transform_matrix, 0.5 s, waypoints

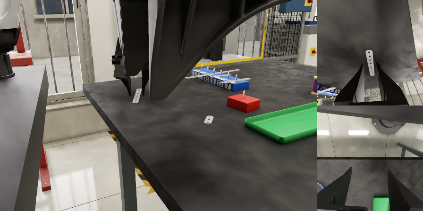R 279 -239 136, 0 2 -100, 0 100 2, 75. L 362 100 20, 17 43 -88, -93 35 -1, 26. Camera 216 -453 186, 32 89 -34, 94 -34 -2
right matrix: -1.000 -0.004 0.001 0.279 -0.004 1.000 0.019 -0.239 -0.001 0.019 -1.000 0.136; gripper: 0.075
left matrix: -0.311 -0.935 0.171 0.362 -0.828 0.355 0.434 0.100 -0.466 -0.007 -0.885 0.020; gripper: 0.026

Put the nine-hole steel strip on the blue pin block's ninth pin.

right matrix: -1.000 -0.005 0.000 0.279 -0.005 1.000 0.017 -0.238 0.000 0.017 -1.000 0.136
left matrix: -0.313 -0.935 0.166 0.362 -0.827 0.354 0.437 0.101 -0.467 -0.001 -0.884 0.014; gripper: 0.010
